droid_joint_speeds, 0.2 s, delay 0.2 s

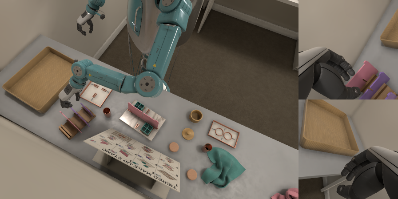R joints 50 50 -92 123 10 -73 88, 371 -180 154, 0 0 -100, 100 0 0, 20, tips 15 30 124, 24 64 125, 7 64 125. L joints 49 49 -63 98 28 -71 70, 520 301 202, 0 0 -100, -94 -34 0, 25, tips 15 -27 124, 24 -67 125, 6 -66 125. Torso joints 471. Base. Camera 345 762 1009, -20 -40 -90, -94 33 6

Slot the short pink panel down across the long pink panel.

[0.00, 0.00, 0.00, 0.00, 0.00, 0.00, 0.00, 0.79, 0.000, 0.000, 0.000, 0.000, 0.000, 0.000, 0.000, 0.000, 0.000, -0.02, -0.35, 0.03, -0.91, -0.13, 0.38, 0.01, 0.75, 0.000, 0.000, 0.000, 0.000, 0.000, 0.000, 0.000, 0.000, 0.000, 0.000, 0.000, 0.000, 0.00]
